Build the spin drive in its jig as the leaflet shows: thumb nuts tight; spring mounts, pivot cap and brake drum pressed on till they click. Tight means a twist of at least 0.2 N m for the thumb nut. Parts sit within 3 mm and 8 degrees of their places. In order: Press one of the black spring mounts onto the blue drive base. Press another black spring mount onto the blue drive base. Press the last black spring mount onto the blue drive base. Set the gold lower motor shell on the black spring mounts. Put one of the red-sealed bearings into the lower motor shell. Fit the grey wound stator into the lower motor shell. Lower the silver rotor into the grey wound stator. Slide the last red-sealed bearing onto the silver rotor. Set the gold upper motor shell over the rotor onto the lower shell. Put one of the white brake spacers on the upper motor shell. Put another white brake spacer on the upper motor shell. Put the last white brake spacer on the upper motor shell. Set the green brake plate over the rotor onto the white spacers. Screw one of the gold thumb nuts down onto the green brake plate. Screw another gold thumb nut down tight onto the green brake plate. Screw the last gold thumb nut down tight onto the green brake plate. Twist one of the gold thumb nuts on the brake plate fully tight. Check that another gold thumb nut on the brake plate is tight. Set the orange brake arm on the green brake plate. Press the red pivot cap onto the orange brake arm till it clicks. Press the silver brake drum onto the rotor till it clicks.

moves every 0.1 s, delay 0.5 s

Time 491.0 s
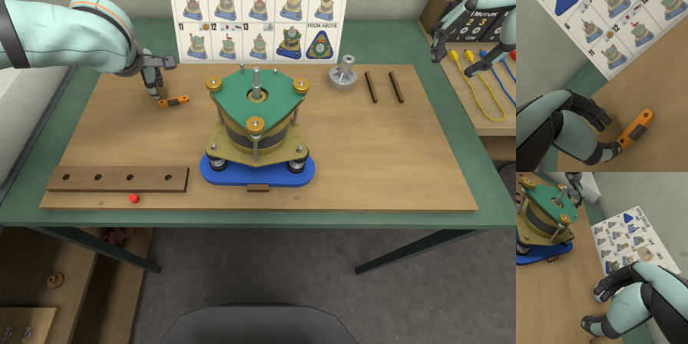C560 R570553324500600500429500571031t513518604i520561605m506561605e627514247 L448593354500600500522500403025t513479604i520442605m506442605e396525285 E500546

hold
hold
hold
R498499499 L498499500
hold
hold
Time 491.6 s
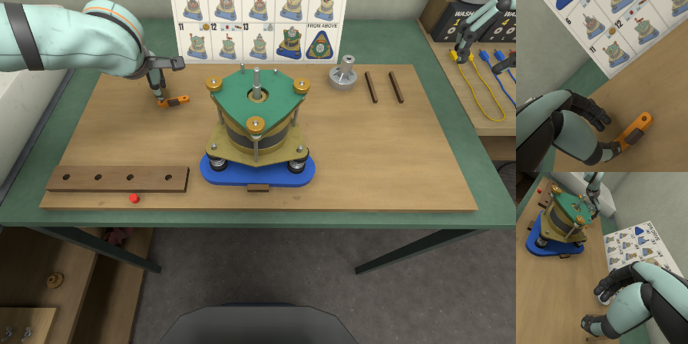C560 R577553324500600500419500558031t513518604i520561605m506561605e628516246 L448594355500600500526500403025t513479604i520442605m506442605e399526287 E500546

hold
L499505498
L499512497
L499515498499501500500
L499514499
L500508499
hold
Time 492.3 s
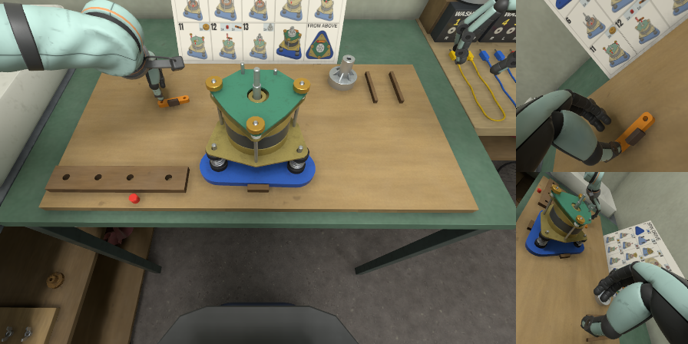C560 R577553324501600500419500558031t513518604i520561605m506561605e628516246 L448595355500600500526500403025t513479604i520442605m506442605e399526287 E500546

hold
Lt500498500i500502500m500502500
L499499499t500496500i500505500m500505500
Lt500496500
Lt500496500i500505500m500505500
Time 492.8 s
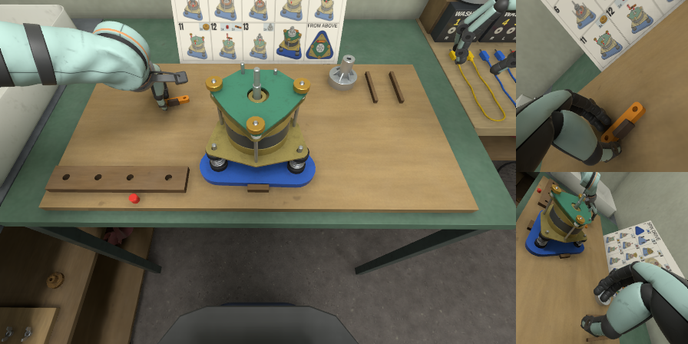C560 R577553324501600500419500559031t513518604i520561605m506561605e628516246 L448602355500600499525499403025t513479604i520442605m506442605e399529288 E500546

Lt500497500i500505500m500505500
Lt500497500i500505500m500505500
Lt500497500i500505500m500505500
Lt499500500i500501500m500501500
Lt500492498i499503499m500503499
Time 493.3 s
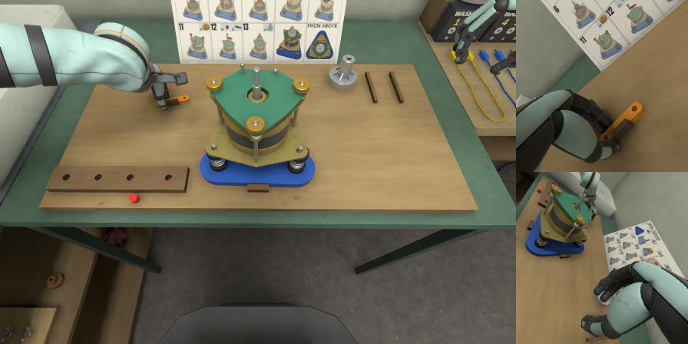C560 R577553324500600500419500559031t513518604i520561605m506561605e628516246 L448602355500600499525500403017t513476604i520446605m506446605e399530288 E500546

Lt501485495i499506497m499506497
Lt502480493i499509497m499508496
hold
R499498499 Li498509497m500509496
hold
hold
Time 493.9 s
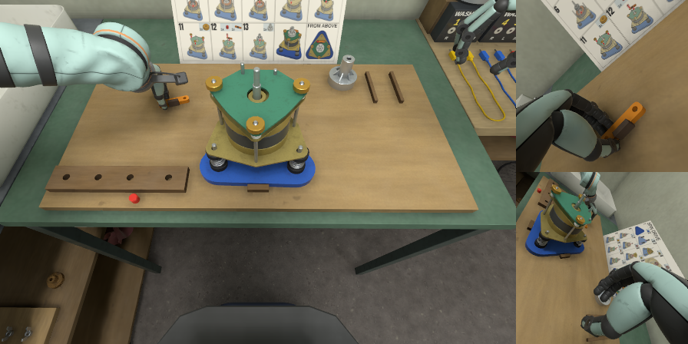C560 R577553324500600500419500559031t513518604i520561605m506561605e628516246 L448602355500600500525500403012t513475605i520450606m506450606e399530288 E500546

L500491499
L500483499
L500472499500501500500
L501462498500502500500
L502454497500503500500e499479493
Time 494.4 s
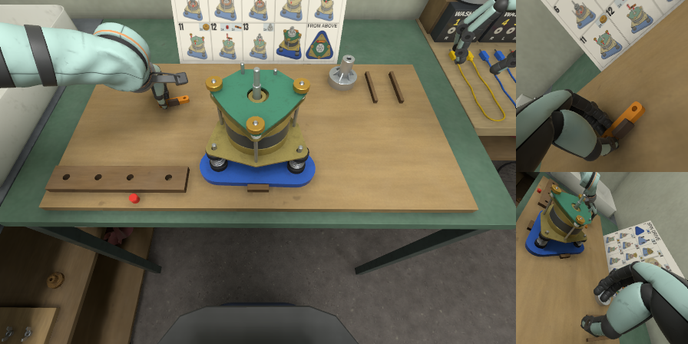C560 R576553324500600500419500559031t513518604i520561605m506561605e628516246 L448602355500600499525500403010t513473604i520450605m506450605e399530288 E500546

L504449497500503500500e501477493
L507448497500503500500e504478494
L510448495500504500500e505478494
L515452492500504500500
L522454490500504500500
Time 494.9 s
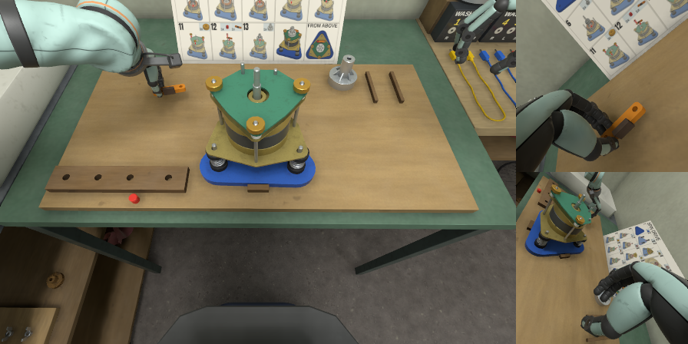C560 R576553324500600500419500559031t513518604i520561605m506561605e628516246 L448591355500600500524500403010t513473604i519450605m506450605e398524286 E500546

L531464485499505500500
L539476481499506500500
L544487480500506500500
L546494480500507500500
L547498479500507500500
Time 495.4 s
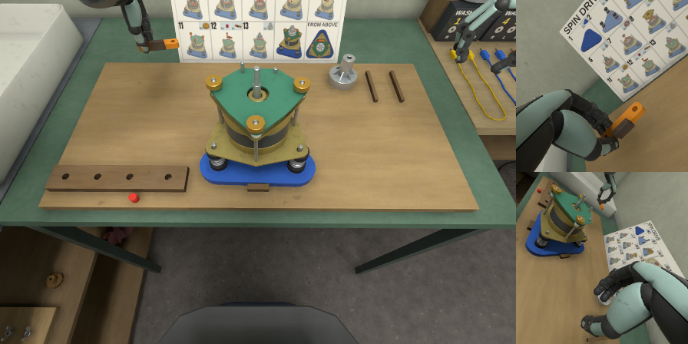C561 R576553324500600500419500559031t513518604i520561605m506561605e628516246 L453563353500600500517500401010t513473604i519450605m506450605e399511281 E500546

L546500479500506500500
L541502480500506499500
L534504483500505499500
L522508489500503500500
L511510494500502500500
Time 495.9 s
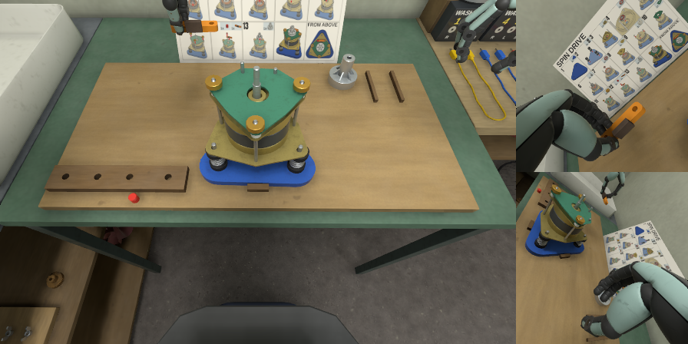C561 R576553324500600500419500559031t513518604i520561605m506561605e628516246 L475552343499600500506500400010t513473604i519450605m506450605e410503284 E500546

L503506497
hold
L498499499500500499500
hold
hold
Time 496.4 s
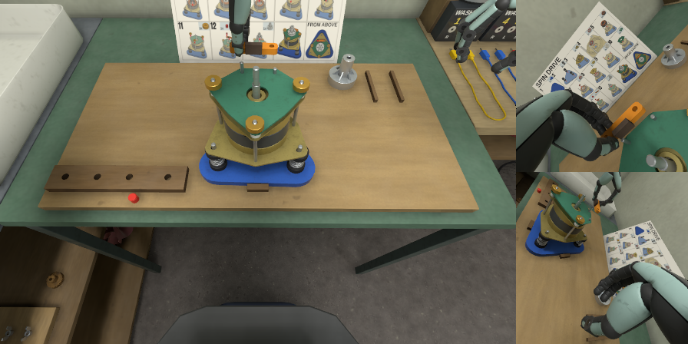C561 R576553324500600500419500559031t513518604i520561605m506561605e627516246 L495555334499600500497500400010t513473604i519450605m506450605e423501289 E500546

L499501499
L499504499
L499506499
R499498499 L499506499
hold
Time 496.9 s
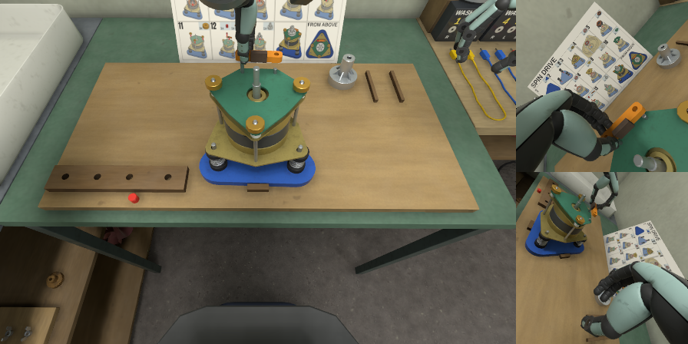C561 R576553324500600500419500559031t513518604i520561605m506561605e628516246 L496557334500600500496500400010t513473604i519450605m506450605e424502289 E500546

hold
hold
Lm498510495
hold
L499499499500500499500
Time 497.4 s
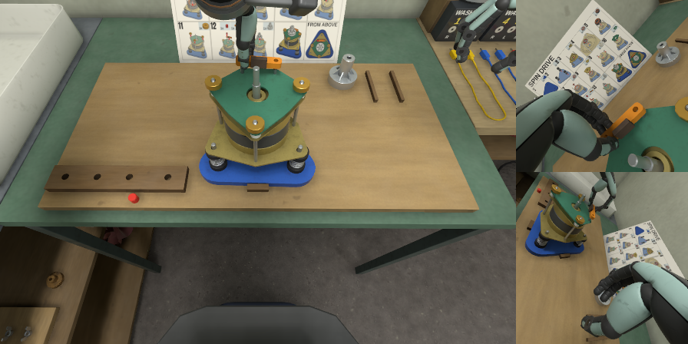C561 R576553324500600500419500559031t513518604i520561605m506561605e627516246 L496560334500600499496499400010t513473604i519450605m506450605e424503290 E500546

L499500499500500498500
L498502498500500497500i499509497m500509496
L498504498
L499505499
L500505499
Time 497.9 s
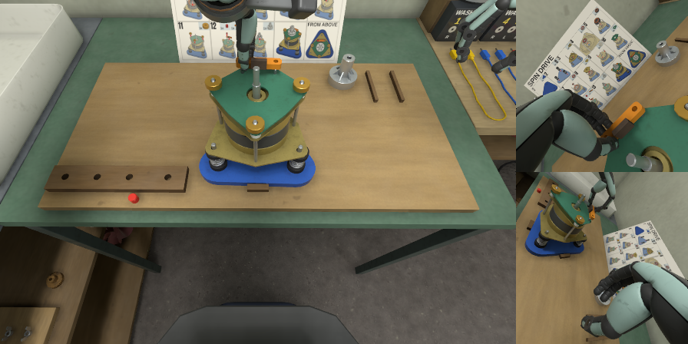C561 R576553324500600500419500559031t513518604i520561605m506561605e627516246 L496560334500600500496499400010t513473604i519450605m505451605e424503290 E500546

L499503498t501491497i500505498m500505498
L499501498t501500500i499500500m499500500
Lt500501500i500499500m500499500
Lt500501500i499498500m500498500
Lt500502500i500498500m500498500
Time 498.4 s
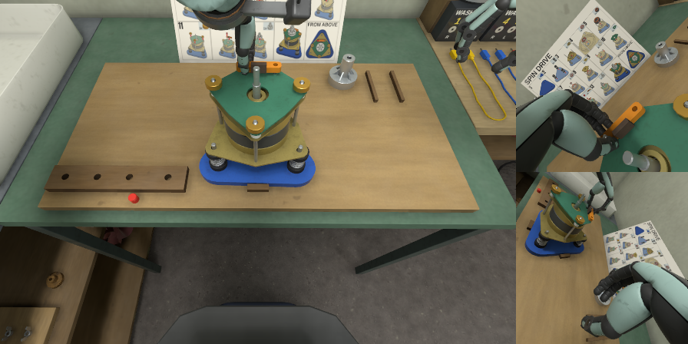C561 R576553324500600500419500559031t513518604i520561605m506561605e628516246 L496562334503600499496500400010t513473604i520450605m505451605e422505291 E500546

Lt500503500i500497500m500498500
Lt500506500i500494500m500494500
Lt500507500
Lt500506500i500497500
Lt500504500m500499500
Lt500503500
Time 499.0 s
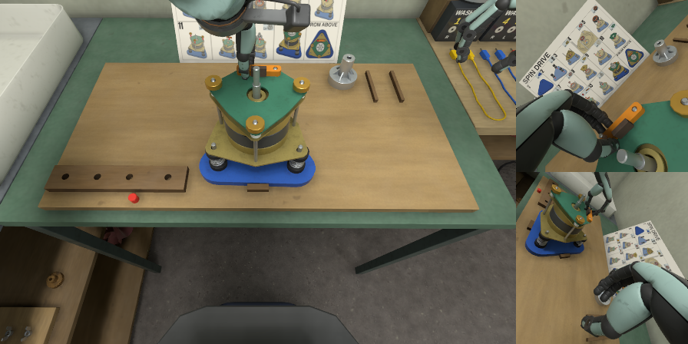C561 R576553324500600500419500559031t513518604i520561605m506561605e627516246 L497563334503600499496500400015t513475604i519447606m505448605e423505291 E500546

hold
Lt500501501
Lt500500501
Lt500499501
L499495499t499500500i501499500m500499500
L499489499t500500499
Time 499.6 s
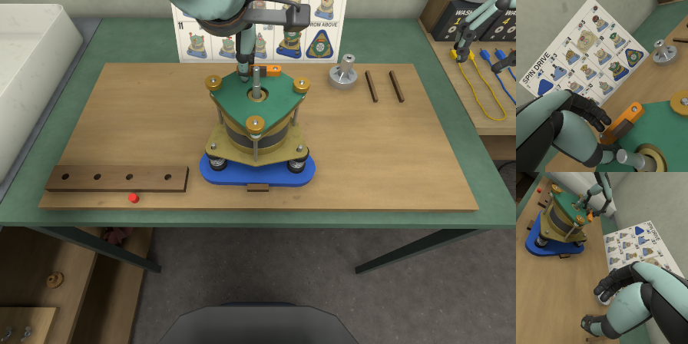C561 R576553324500600500419500559031t513518604i520561605m506561605e627516246 L497563334503600499496499400027t513482604i519442606m505442605e423505291 E500546

L495481496500503500500t500497500i500501500m500501500
L489476491500508500500t500496500m500501500
L479478484500515500500
L467485475500523500500
L460492470500527501500
L458496469500528501500
L459498469499529501500
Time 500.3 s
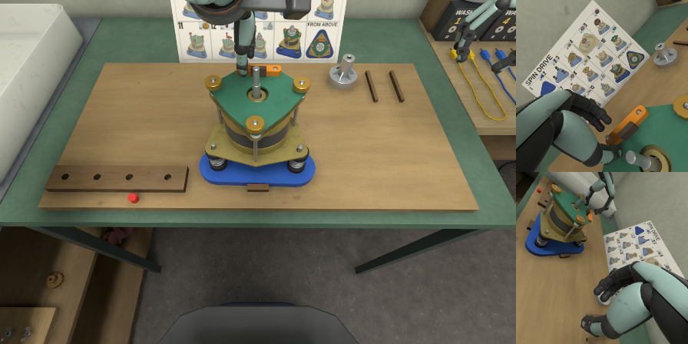C561 R576553324500600500419500559031t513518604i520561605m506561605e627516246 L496559333503600499494499400027t512482605i520442606m505442605e421504289 E500546

L459499469499529501500
L459501469499529500500
L459505469499529500500
L461513471499528501500
L466522473499526501500
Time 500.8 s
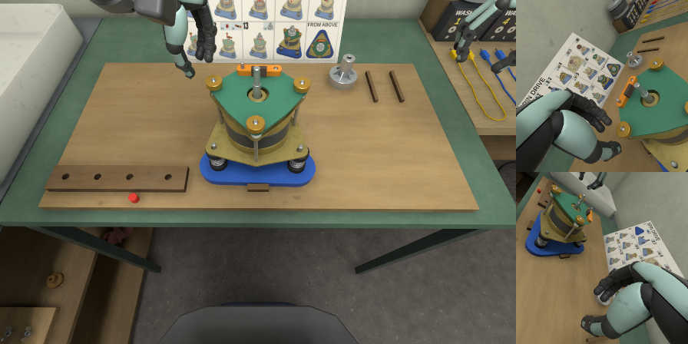C561 R576553324500600500419500558031t513518604i520561605m506561605e628516246 L479552321502600500453500412023t513478605i520443606m505443605e396509277 E500546

L472531478499524500500
L478539483499521500500
L484545488499518501500
L490547491500516501500
L494545494500514500500e501507512
